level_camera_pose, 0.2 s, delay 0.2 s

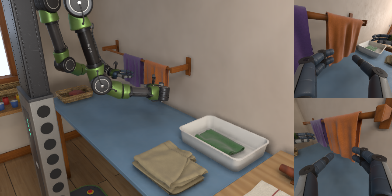R 37 541 1541, 15 14 98, 99 0 -16, 44, tips 0 -31 146, 12 30 147, -12 30 147. L -128 544 1762, 98 13 -12, -12 0 -99, 44, tips 0 31 145, 12 -30 146, -12 -30 147. Base. Camera 811, -1 38 93, 100 3 0
R509635635515514598599500484044t500500500i500500500m500500500 L468636691598513488488500401044t500500500i500500500m500500500 B500500500

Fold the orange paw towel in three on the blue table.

R520635652516514598599500484044 L484640698598514488488500401044
